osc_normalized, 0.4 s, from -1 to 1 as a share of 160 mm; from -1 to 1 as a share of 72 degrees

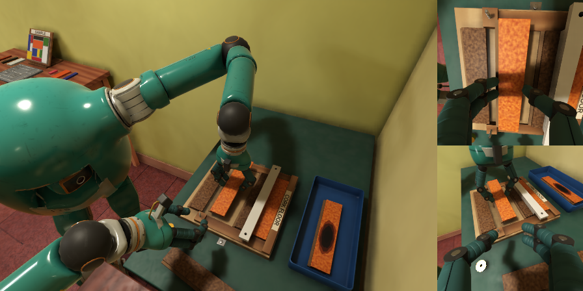R 399 247 82, -18 77 -62, 97 22 0, 38, tips 0 -29 145, 12 27 146, -12 27 146. L 328 401 40, -7 2 -100, 84 54 -4, 37, tips 0 28 145, 12 -26 146, -12 -26 146. Base. Camera 700 172 585, -66 34 -68, 49 87 -5

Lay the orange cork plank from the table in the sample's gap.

[0.000, 0.000, 0.000, 0.000, 0.000, 0.000, 0.39, 0.000, 0.000, 0.000, 0.000, 0.000, 0.000, 0.000, 0.000, 0.000, 0.001, -0.003, -0.087, 0.002, -0.006, 0.000, 0.64, 0.000, 0.000, 0.000, 0.000, 0.000, 0.000, 0.000, 0.000, 0.000, 0.000, 0.000, 0.000]
